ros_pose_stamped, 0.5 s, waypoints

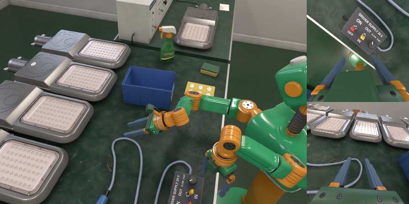R 516 -358 102, 63 -55 -55, -65 -76 1, 42. L 380 -9 135, 0 0 -100, 0 -100 0, 80. Camera 765 233 878, -37 -61 -70, -87 49 3
right_pose: {position: {x: 0.5157, y: -0.3579, z: 0.1022}, orientation: {x: 0.826, y: -0.304, z: 0.443, w: 0.172}}
right_gripper: {position: 0.0422}
left_pose: {position: {x: 0.3804, y: -0.0094, z: 0.1345}, orientation: {x: -1.000, y: -0.002, z: 0.000, w: 0.001}}
left_gripper: {position: 0.0800}

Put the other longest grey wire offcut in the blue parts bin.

right_pose: {position: {x: 0.6170, y: -0.2864, z: 0.0383}, orientation: {x: 0.812, y: -0.281, z: 0.482, w: 0.172}}
left_pose: {position: {x: 0.3802, y: -0.0094, z: 0.1343}, orientation: {x: -1.000, y: -0.001, z: 0.001, w: 0.001}}
